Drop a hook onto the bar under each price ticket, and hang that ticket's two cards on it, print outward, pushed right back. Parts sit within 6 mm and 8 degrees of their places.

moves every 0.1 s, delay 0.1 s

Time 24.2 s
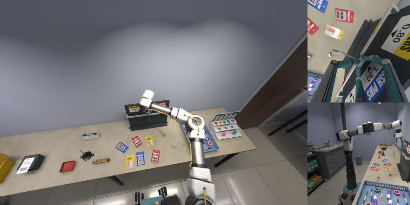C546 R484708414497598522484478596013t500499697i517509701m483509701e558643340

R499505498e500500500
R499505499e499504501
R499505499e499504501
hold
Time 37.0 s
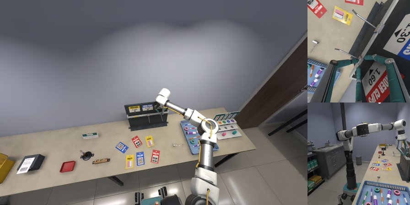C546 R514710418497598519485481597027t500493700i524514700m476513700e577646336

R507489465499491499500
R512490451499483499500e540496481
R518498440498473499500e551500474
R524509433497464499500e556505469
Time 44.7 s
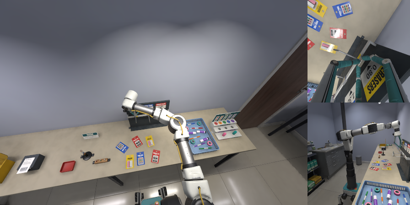C546 R454705408496598520482479596013t500499697i518508700m484508700e532643340

R499499499
hold
hold
R499500498500501500500
R499502498499502500500
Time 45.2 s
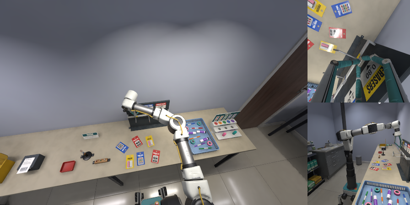C546 R454705409496598521483479596013t500499697i518508700m484508700e531644340

R499504498499503500500
R499505498
R499505498
R500505498
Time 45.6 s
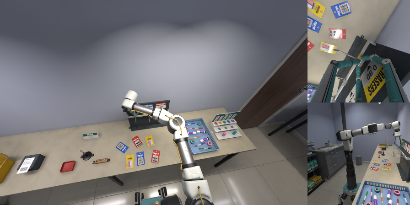C546 R454707409497598520486480597013t500499697i518508700m484508700e531644340

R500505498
R499506498
R499506498
R499506498e496500501
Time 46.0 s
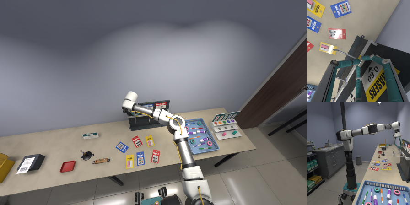C546 R454709409497598520486480597013t500499697i518508700m484508700e531646341

R499504499e497500500
hold
hold
hold
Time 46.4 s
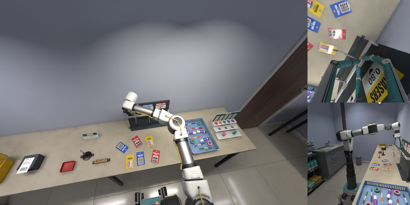C546 R454710409497598520486480597013t500499697i518508700m484508700e531645341

hold
Rt500493502i507504500m493504500
Rt500489504i510506500m490506500
Rt500485505
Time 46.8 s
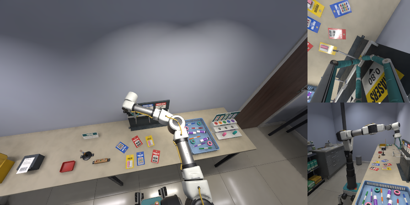C546 R454709409497598520486480597025t500492699i523511700m479511700e531644340

Rt500497502i505504500
Rt500505499i499500500m501500500
Rt500508498i496499500
Rm503499499
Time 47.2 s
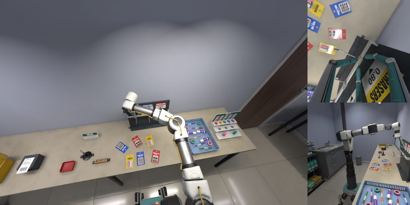C546 R454709409497598520486480597030t500492700i525513700m475513700e531644340

hold
hold
R502496490t500488499i493496499m507496500
R506492480499500499500t500482499i498499499m502499500
R516488465499499499500t500480500i504503500m496503501
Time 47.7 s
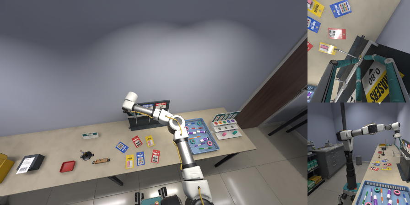C546 R454710408497598520486480597026t500490700i522512700m479512699e531644340

R527489452498498499500t500483500i511507500m488507500
R540498443497497499500t500486500i512507500m487507500e565496500
R549511438495496499500i508505500e570503498
R552528441493495499500e567511496
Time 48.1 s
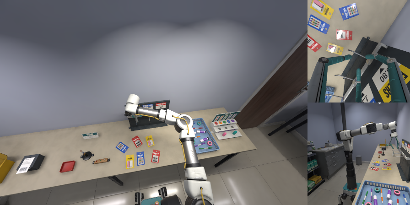C546 R462707394497598518484481597060t500463699i531518699m468518700e550642341

R551545445492495498500m499501500e562520494
R545560454492494498500
R539570461492494498500
R532578470492494498500
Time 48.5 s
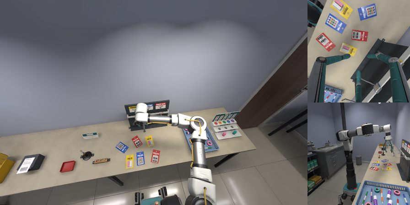C546 R476719380498599512479487597064t500462699i533519699m466519699e564647340

R526581477492494499500
R520578484493495499500e514541496
R514570489494496499500e507535497
R508555494e502527498
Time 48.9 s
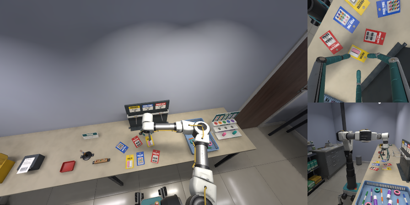C546 R485746371499600503472497596064t500462699i533519699m467519699e572663338

R504541496498498500500e502520498
R502525498
hold
hold
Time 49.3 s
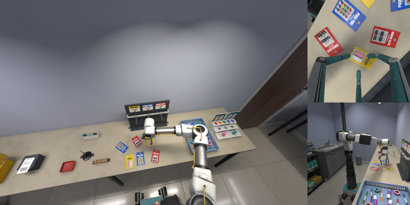C546 R487758370499600500470499595064t500462699i533519699m467519699e572667338

hold
R499500499
hold
hold
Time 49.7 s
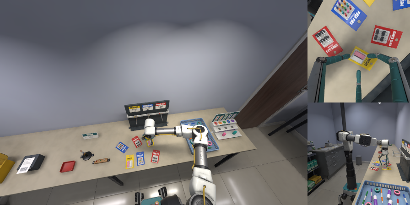C546 R487760370499600501470499595064t500462699i533519699m467519699e572668338

R499507498500500499500
R500515498499500498500
R500523498
R500526499
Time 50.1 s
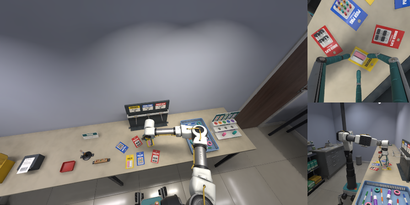C546 R487763370500600500470500595064t500462699i533519699m467519699e571670338

R500524499
R499519499
hold
R499506499
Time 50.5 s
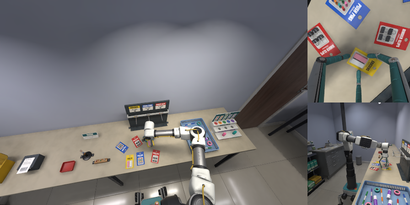C546 R488769370500600499470501595064t500462699i533519699m467519699e570673338

hold
hold
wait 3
Rt500505500i496497500m504498500
hold
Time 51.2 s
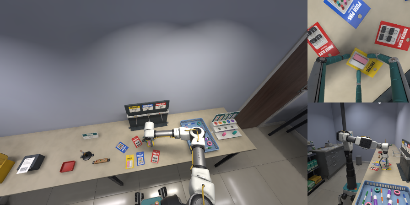C546 R488771370500600500470501595064t500462699i533519699m467519699e570674338

Rt500505500i496498500m504498500
Rt500505500i495498500m504497500
Rt500505500i495498500m504497500
Rt500501500i498499500m502499500
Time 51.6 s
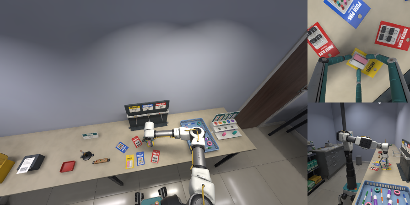C546 R488771370500600500470501595053t500468700i529517700m470517700e570674338

Rt500504499i493495498m508496498
Rt500507498i489493497m512494497
R499495499502500500500t500508498
R497487498504500501500
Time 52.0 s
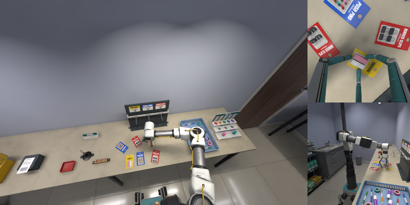C546 R488771370500600500470500595050t500469699i528516699m472516699e570674338

R494477497511501502500
R489470496519502503500t500506499e512488498
R484467495528503504500
R479467494535503506500
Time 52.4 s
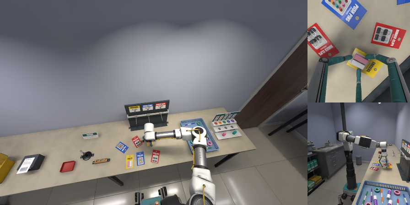C546 R485763370498599516472484595050t500469699i528516699m472516699e573671337

R475468494540503508500
R474471495542503509500
R472473495543503510500i489495497e485525500
R471475496543502510500e476530501
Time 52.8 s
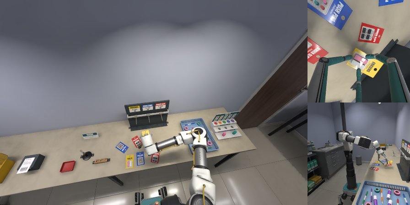C546 R478754372493583555477445580050t500469699i528516699m472516699e572675337

R470476498544502510500e469532501
R470478498544502511500e463535500
R470479500544502511500e458535499
R470480501544501511500e459542494
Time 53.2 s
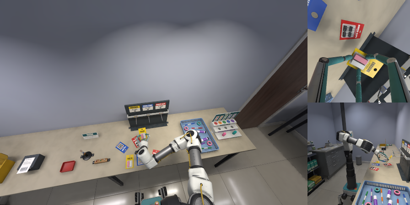C546 R469745375487550586487413548050t500469699i528516699m472516699e561685338

R471481503542500511500e466550487
R473484504538500510500e475553481
R478487506532500508500e483546481
R483490509523500506500e489533485
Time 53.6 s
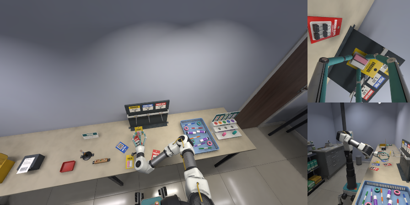C546 R461738377485510598497401510050t500469699i528516699m472516699e551700333

R489494509515499503500i489496498m511496498e495522489
R493496507508499502500e501514492
Re504511493
R499498501502500500500e506510494
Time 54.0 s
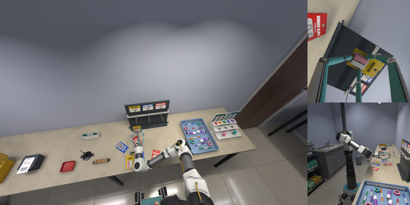C546 R458736380484497599500400497050t500470699i528516699m472516699e550706330

Re505509495
hold
R499499499
hold
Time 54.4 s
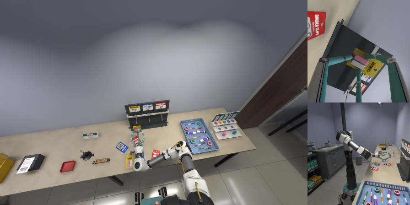C546 R458735380485496599500400496050t500470699i528516699m472516699e551708329

hold
R498498505
R497496511501500501500
R496496516
R496498517
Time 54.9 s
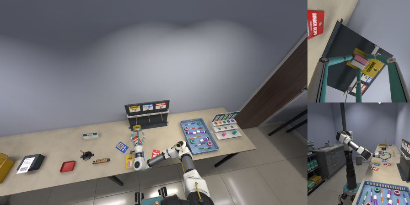C546 R458735383485496599501400496050t500470699i528516699m472516699e551708329

R496502517500500500500
R496504517e497496502
R495504521e496495503
R495502525m512496497e496493504
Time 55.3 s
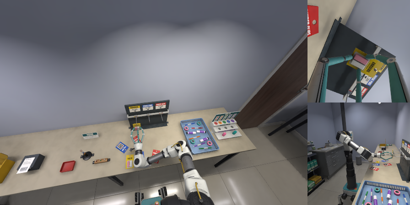C546 R457736389485495599501400496050t500470699i528516699m472516699e550707330

R495501530e496493504
R495500533e495492505
R494500533
R494499530
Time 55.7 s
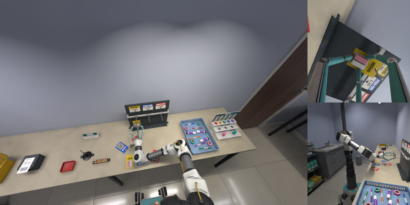C546 R455736398485495599501400495050t500470699i528516699m472517699e549705331

R495499523
R497499516
R497499510
R498499507
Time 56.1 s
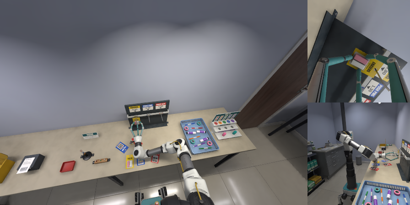C546 R454737405485496599501400496050t500470699i528516699m472517699e548704332

hold
hold
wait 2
Rt500504499i491496498m509497498
R499500500t500501500i497499500m503499500
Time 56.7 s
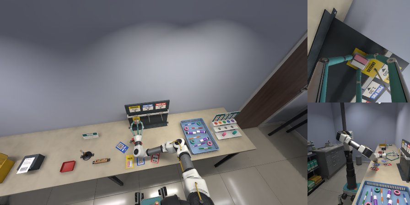C546 R454737406485496599501400496051t500470699i528516699m472517699e547704332

Rt500499500i501500500m499500500
R499500498t500499500i501501500m499501500
R500499495t500498500i501501500m499501500
R501499490t500498500i502501500m498501500e501499500
R502499481t500494500i504502500m496502500e503501499
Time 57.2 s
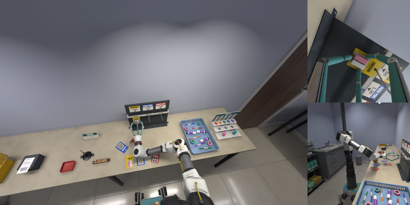C546 R454737406485496599501400496055t500467699i530517700m470518700e548704331

R502500470498500500500e505503498
R499502456489500498500m498501500e509504497
R496504445479501497500e509504498
R492505437469501496500t500499500e505504498
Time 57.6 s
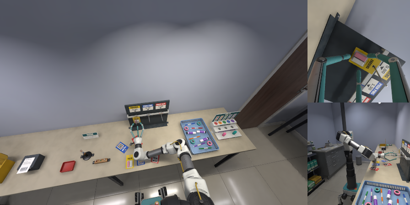C546 R455738397485501599500400501064t500462699i534519700m467519699e549705331

R489507432462501495500e499505498
R486509431458500494500e493506497
R485509430456500494500e486508496
R484510430455500493500e480509495
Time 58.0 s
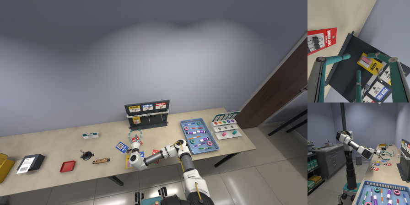C546 R452743377487539591496408539064t500461699i534519700m467519699e548707330

R484511431455500493500e475511493
R484511431455500493500e472511493
R484512432455500494500e473499500
R485513432455500494500e475485508
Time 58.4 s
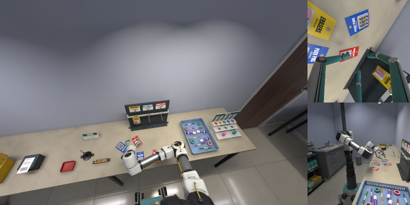C546 R448749355491577563490436576064t500461699i534519700m467519699e540710329

R485513434456500494500e479472514
R486513438459500494500e483468515
R488512445463500494500e487468514
R491512457471501496500e492473512
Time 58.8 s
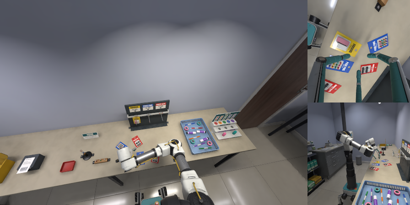C546 R444755333496597524487476596064t500461699i534519700m467519699e534701333

R494511470479501497500e495484507
R497509482487501498500
R498505490
hold
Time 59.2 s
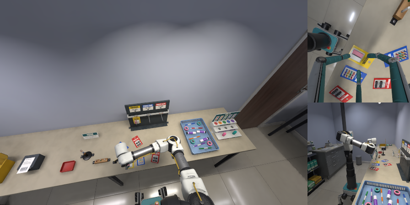C546 R443759322500600502488498599064t500461699i534519700m467519699e532697334

hold
hold
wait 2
R500508499
R501516498
